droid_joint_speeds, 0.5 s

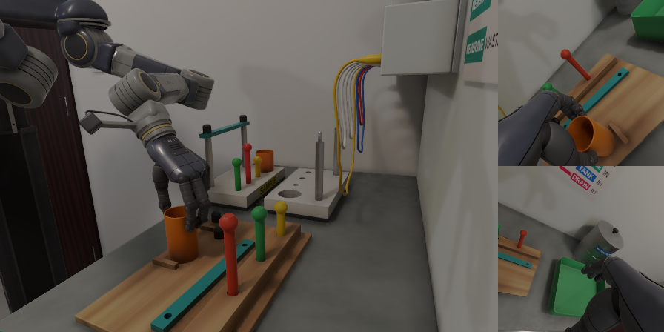R joints -47 78 44 93 -56 -103 -24, 543 -105 338, 0 0 -100, 100 0 0, 96, tips 15 -12 123, 21 106 124, 4 106 125, -13 107 122, -28 104 102. L joints 35 67 -90 88 34 -72 64, 580 137 85, 0 1 -100, -99 -11 0, 50, tips 15 -12 124, 24 -78 125, 6 -77 126, -10 -40 66, -21 -39 59. Torso joints 625. Base. Camera 1027 -134 312, -69 68 -27, 71 71 -4

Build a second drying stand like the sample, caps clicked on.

[0.00, 0.00, 0.00, 0.00, 0.00, 0.00, 0.00, 0.00, 0.000, 0.000, 0.000, 0.000, 0.000, 0.000, 0.000, 0.000, 0.000, 0.000, 0.000, 0.000, 0.000, 0.000, 0.000, 0.01, 0.09, 0.04, 0.05, 0.10, -0.07, 0.00, 0.67, 0.002, -0.043, -0.008, -0.002, 0.024, -0.005, 0.000, 0.023, -0.007, 0.000, 0.000, -0.010, 0.002, 0.000, -0.010, 0.001, 0.000, 0.000, 0.000]
